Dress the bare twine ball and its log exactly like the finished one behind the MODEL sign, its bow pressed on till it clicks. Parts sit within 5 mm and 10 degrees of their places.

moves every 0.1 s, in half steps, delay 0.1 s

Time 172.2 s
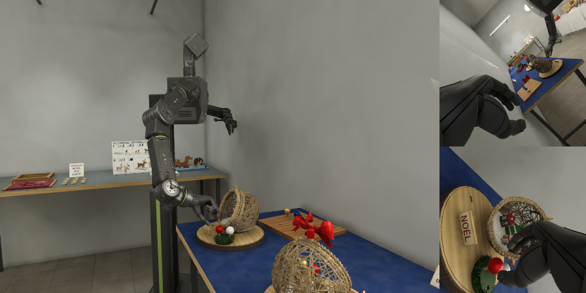C506 R490595521556582488559471576036t512515604i520563605m505564606r491534555l482533550e441502544 L518529742510591459478542588022t512478604i520444606m505443605r492466556l482467550e441478787

hold
hold
R505492497t501498500i500502500m500502500
R514480490502500501500
R530460481509502504500i500502500
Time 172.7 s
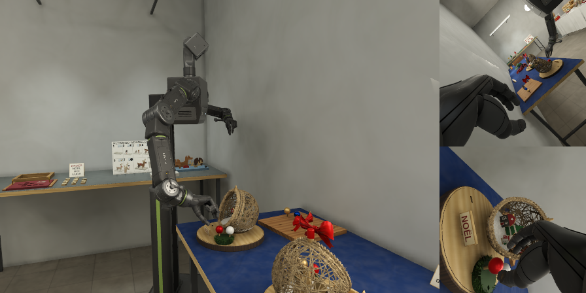C506 R490594521556582488559471576037t513514605i520564605m505565606r491534555l482533550e441502544 L518529742510591459478542588022t512478604i520444606m505443605r492466556l482467550e441478787

R548438470514504509500t500499500
R570418465519506510500
R588404465522508513500
R603398474522510515500
R615398483522512515500
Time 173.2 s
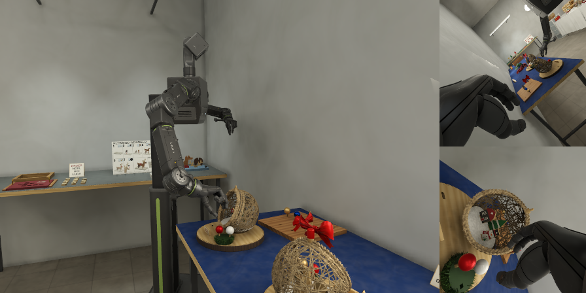C506 R501581515550586495563467570040t513513605i520565605m505566606r491534555l482533550e448490538 L518529742510591459478542588022t512478604i520444606m505443605r492466556l482467550e441478787

R622410502522514513500
R626422522519514512500
R628442544515514511500
R624460565511514510500
R618484583507512504500
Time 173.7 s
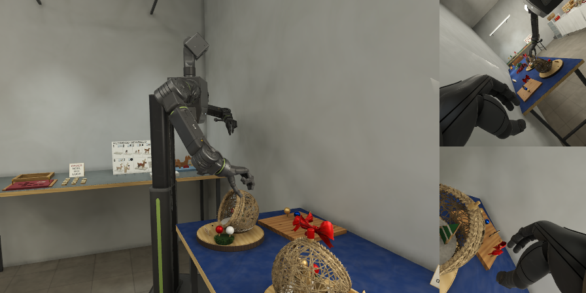C506 R525566518541591502572465560040t513513605i520565605m505566606r491534555l482533550e455481536 L518529742510591459478542588022t512478604i520444606m505443605r492466556l482467550e441478787

R610504599504512501500
R598522610501510498500
R590536619499510494500
R581548625498508490500
R574556629497508488500
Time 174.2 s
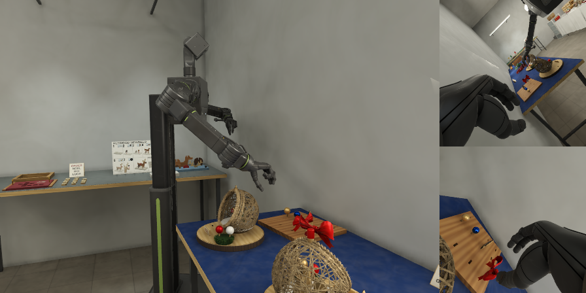C506 R545569537541591501577465553040t513513605i520565605m505566606r491534555l482533550e456492538 L518529742510591459478542588022t512478604i520444606m505443605r492466556l482467550e441478787

R566564632497506488500
R560568632499506486500
R554572633499506486500
R547576631500506484500
R543578628500504484500
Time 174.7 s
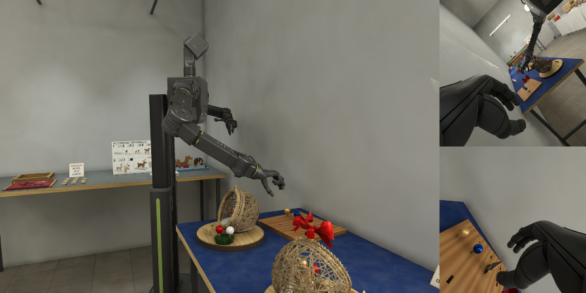C506 R558582562548588498576459550040t513513605i520565605m505566606r491534555l482533550e459514547 L518529742510591459478542588022t512478604i520444606m505443605r492466556l482467550e441478787

R537582623503504485500
R534580609503504487500
R533576589502504489500
R529564561500502492500
R523548536
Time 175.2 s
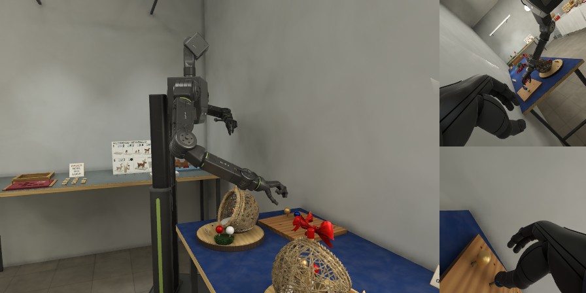C506 R566597583556583498574452547040t513513605i520565605m505566606r491534555l482533550e463534567 L518529742510591459478542588022t512478604i520444606m505443605r492466556l482467550e441478787

R514530517
R508516506
hold
hold
hold
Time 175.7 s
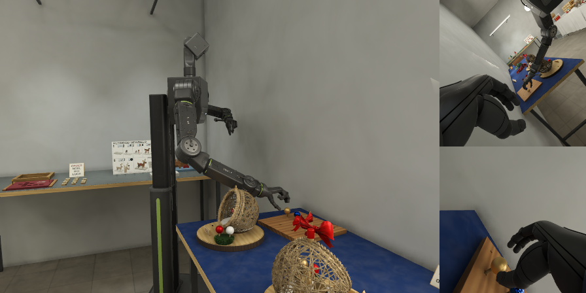C506 R569602587557582498573451548040t513513605i520565605m505566606r491534555l482533550e465537571 L518529742510591459478542588022t512478604i520444606m505443605r492466556l482467550e441478787

R500500498
R505506497502500500500
R512512497
R518522498
R522530497
R520528499
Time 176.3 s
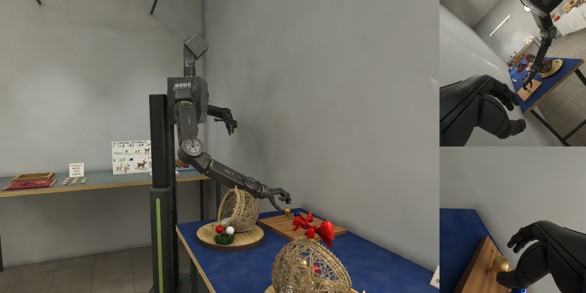C506 R571604586557582498573450547040t513513605i520565605m505566606r491534555l482533550e469538574 L518529742510591459478542588022t512478604i520444606m505443605r492466556l482467550e441478787

R514522499
R508512500
hold
hold
hold
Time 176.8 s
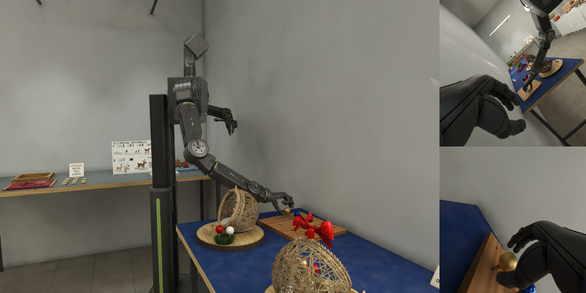C506 R573608587557582498573450547040t513513605i520565605m505566606r491534555l482533550e473539576 L518529742510591459478542588022t512478604i520444606m505443605r492466556l482467550e441478787

hold
Rt500505500i500495500m500494500
hold
Rt500505500i500495500m500494500
Rt500505500i500495500m500494500
Ri500495500m500494500
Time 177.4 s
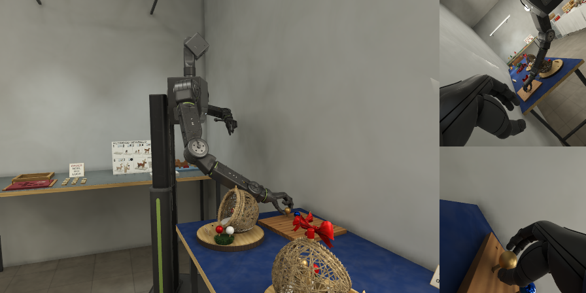C506 R573608587557582498573450547027t513519605i520559605m505558606r491534555l482533550e473539576 L518529742510591459478542588022t512478604i520444606m505443605r492466556l482467550e441478787

Rt500504500i500495500m500494500
Rt500499500i500497500m500499499
Rt500506498m500497498
Rt501512497i499497498m500495497r500500498l500500498
Rt501516496i499495498m500493497l501500498
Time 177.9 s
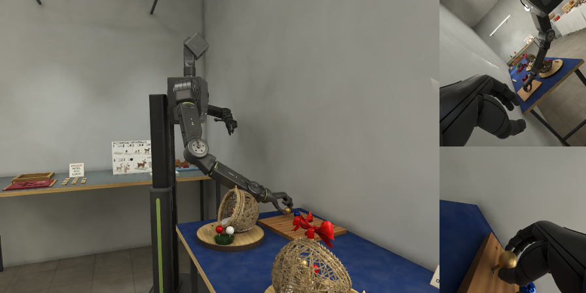C506 R573608587557582498573450547024t513520604i520557605m505556605r491534555l482533550e473539576 L518529742510591459478542588022t512478604i520444606m505443605r492466556l482467550e441478787

Rt501514497i499494498m500493498r500500497
R500496498l501501498
R498492499r500500498
R498486499t500513497r500500498l500500498
R498478499
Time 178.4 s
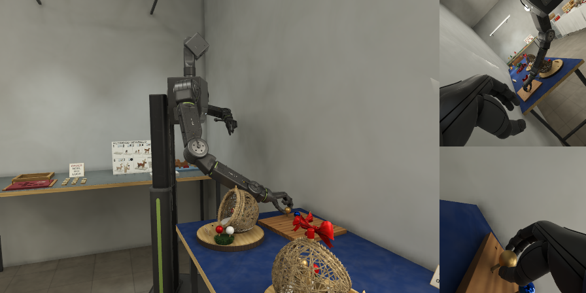C506 R573607586557582498573450547023t513521604i520557605m505556605r492534552l482534546e473539576 L518529742510591459478542588022t512478604i520444606m505443605r492466556l482467550e441478787

R500470498r500500498l500500498
R500470498
R498472500r500501498l500501498
R498480499
R498486500
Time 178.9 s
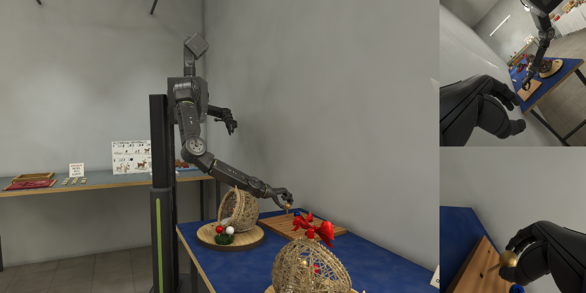C506 R573602586557582498573450547023t513521604i520557605m505556605r492534549l482534544e470537572 L518529742510591459478542588022t512478604i520444606m505443605r492466556l482467550e441478787

Rr500501498l500501499
hold
hold
hold
R495492495500502500500
R490484486500504500500
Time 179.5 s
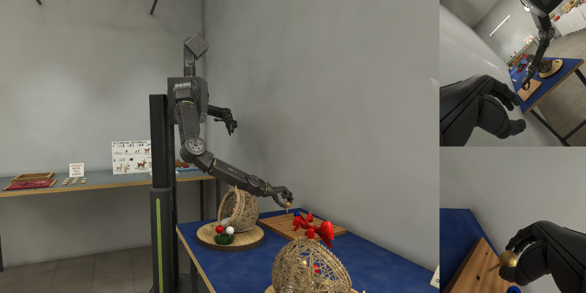C506 R573601586557582498573450547023t513521604i520557605m505556605r492535547l482535543e470537571 L518529742510591459478542588022t512478604i520444606m505443605r492466556l482467550e441478787

R482470467499508502500
R473458445495510505500
R458448419494516508500
R448442401492520510500
R439442391494524510500
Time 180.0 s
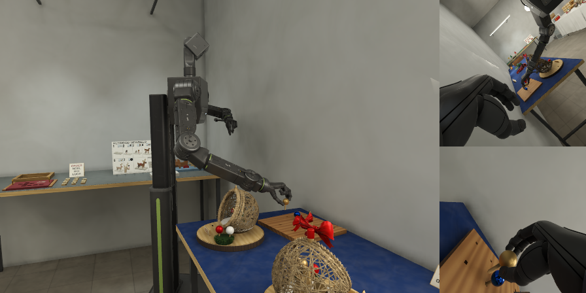C506 R568593575554584491578455542023t513521604i520557605m505556605r492535547l482535543e462530562 L518529742510591459478542588022t512478604i520444606m505443605r492466556l482467550e441478787

R434442388494524510500
R432446387494526510500
R430448385494526510500
R428450386496528509500
R426454386498528509500
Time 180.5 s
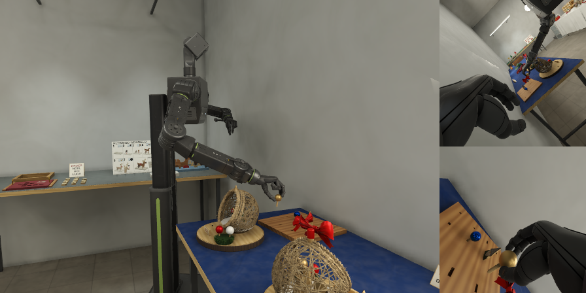C506 R555584555546587480587461531023t513521604i520556605m505556605r492535547l482535543e452520553 L518529742510591459478542588022t512478604i520444606m505443605r492466556l482467550e441478787

R422458387499528506500
R418462386499528506500
R412468387501528504500
R408476388500528502500
R402484392501528498500
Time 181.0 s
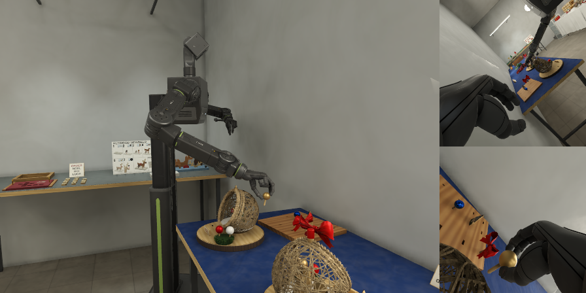C506 R538576530537589473593465512023t513521604i520556605m505556605r492535547l482535543e437507548 L518529742510591459478542588022t512478604i520444606m505443605r492466556l482467550e441478787

R397494395501528496500
R389506403502526491500
R384518408501526487500
R380532419500524484500
R382546433499522480500
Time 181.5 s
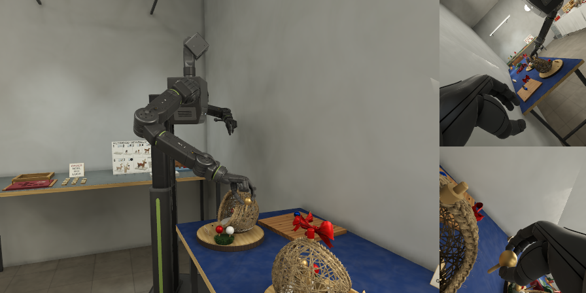C506 R520576513537587468592460497023t513521604i520556605m505556605r492535547l482535543e427507552 L518529742510591459478542588022t512478604i520444606m505443605r492466556l482467550e441478787

R392556452499518478500e472576581
R411558470499514480500e489576575
R437552484498510484500e501560557
R462540495e509542537
R481524498e507522521
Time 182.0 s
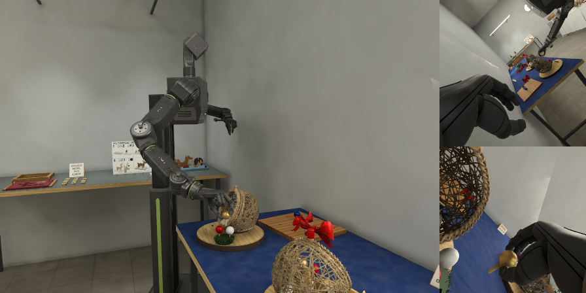C506 R502586504545582464585448488023t513521604i520556605m505556605r492535547l482535543e421520566 L517529742510591459478542588022t512478604i520444606m505443605r492466556l482467550e441478787

R492512500500502498500e504510509
R496506501
hold
hold
hold
R501504504
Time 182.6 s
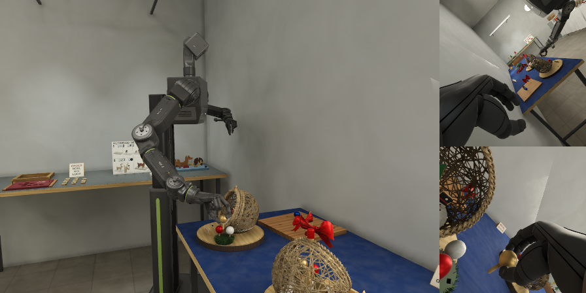C506 R500588504546581463584447487023t513521604i520556605m505556605r492535547l482535543e422523569 L518529742510591459478542588022t512478604i520444606m505443605r492466556l482467550e441478787

R500512508
R500522516
R499532523
R500538527
R498540527500498500500
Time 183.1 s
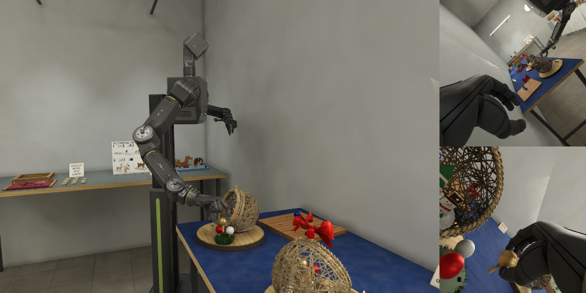C506 R500592507546581463584447488023t513521604i520556605m505556605r492535547l482535543e423526571 L518529742510591459478542588022t512478604i520444606m505443605r492466556l482467550e441478787

R499536523
R499530521
R499522515
R500516510
hold
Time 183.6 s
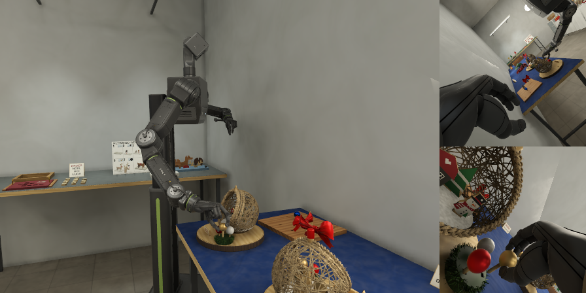C506 R500598511546581463584447488023t513521604i520556605m505556605r492535547l482535543e425529574 L518529742510591459478542588022t512478604i520444606m505443605r492466556l482467550e441478787

hold
hold
Rt502513497r500501500
hold
hold
hold
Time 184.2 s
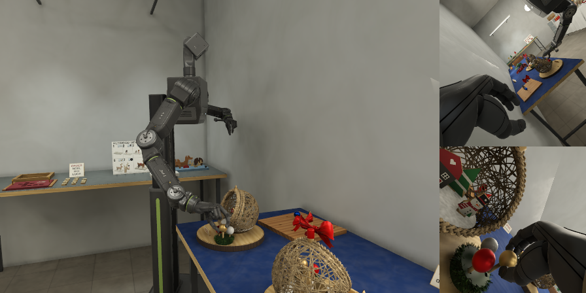C506 R500599511546581463584447488023t514521604i520557605m505556605r492536547l482535543e425529574 L518529742510591459478542588022t512478604i520444606m505443605r492466556l482467550e441478787

R498502499498500500500
R498506499
R498508500
R500510500
R502510500t500513497
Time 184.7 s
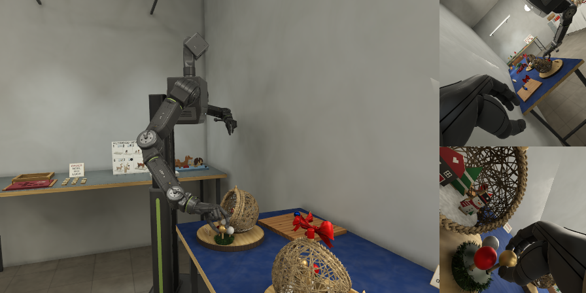C506 R499600511546581463584447489023t514521604i520557605m505556605r492536547l482535543e426530574 L518529742510591459478542588022t512478604i520444606m505443605r492466556l482467550e441478787

R502512500
R500514500
R500514500
R500514500
hold
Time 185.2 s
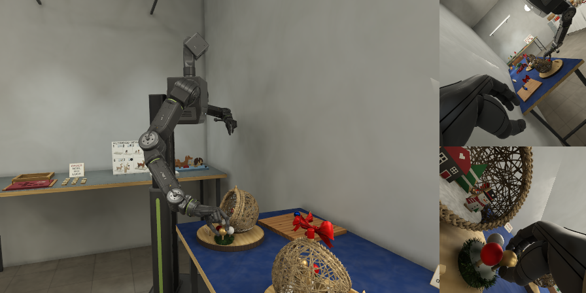C506 R499602511546581463584447489023t513521604i520556605m505556605r492536547l482535543e428531575 L518529742510591459478542588022t512478604i520444606m505443605r492466556l482467550e441478787

hold
hold
hold
Rt500512497i499495499m500494498
Rt500505499i500498500m500498499
Rt500499500i500501500m500501500
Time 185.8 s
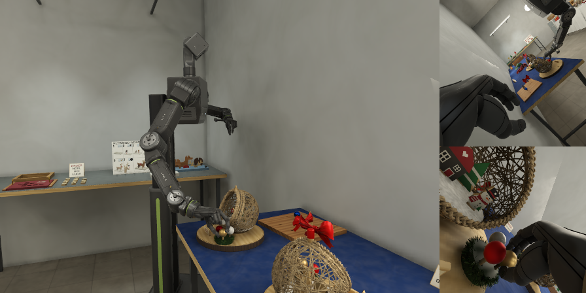C506 R499603511546581463584447489023t513521604i520557605m505556605r492536547l482535543e429532575 L518529742510591459478542588022t512478604i520444606m505443605r492466556l482467550e441478787

Rm500501500
Rt500498500i500502500m500501500
Rt500498500i500502500m500502500
Rt500496500i500504500m500505500
Ri500504500m500506500r500499504l500500502
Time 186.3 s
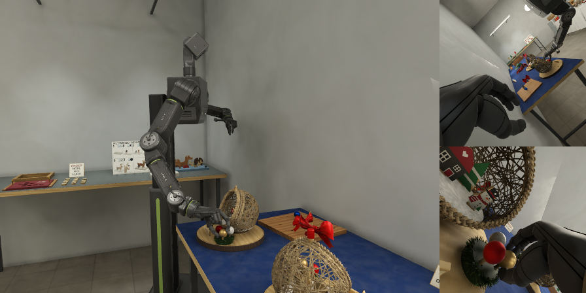C506 R499603511546581463584447489030t513517604i520560605m505559606r492536547l482535543e429532575 L518529742510591459478542588022t512478604i520444606m505443605r492466556l482467550e441478787

Rr500499503l500499503
Rr500498506l501498505
Ri500501500r500499504l500499503
R499496502500500502500r500499504l500500502
R495488505l500500501
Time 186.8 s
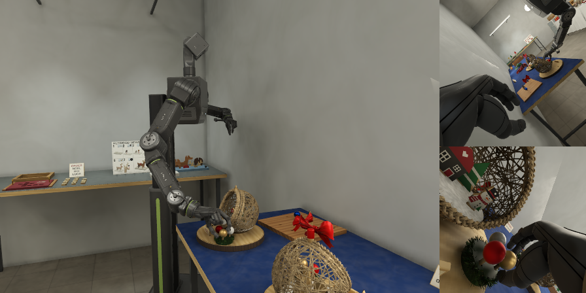C506 R499603511546581463584447489036t513515604i520563605m505564606r492534554l482534548e429532575 L518529742510591459478542588022t512478604i520444606m505443605r492466556l482467550e441478787

R486476511499502504500l500500501
R480462519499502506500r500500501l501499502
R479456523497502507500
R480458521
R487470515499500502500
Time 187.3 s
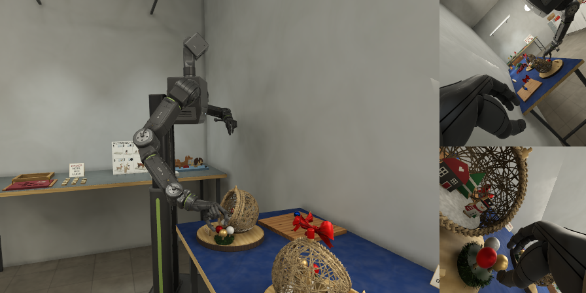C506 R496596515542582461586450488036t513515604i520563605m505564606r492534556l482533550e419527577 L517529742510591459478542588022t512478604i520444606m505443605r492466556l482467550e441478787

hold
hold
hold
R500500500
hold
hold
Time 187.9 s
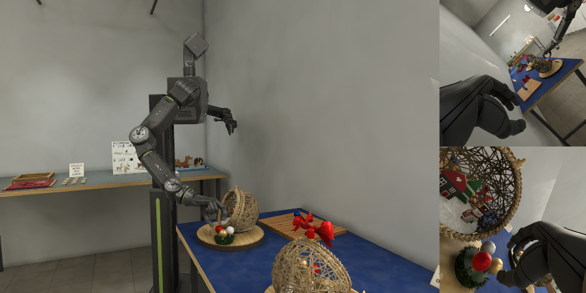C506 R495594516542582461586451489036t513515604i520563605m505564606r492534556l482533550e417526577 L518529742510591459478542588022t512478604i520444606m505443605r492466556l482467550e441478787

hold
hold
R501502498
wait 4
Rt499498501i499503501m500498499
Rt499492501i497511502m499486491
Rt500483500i496519500m499478478
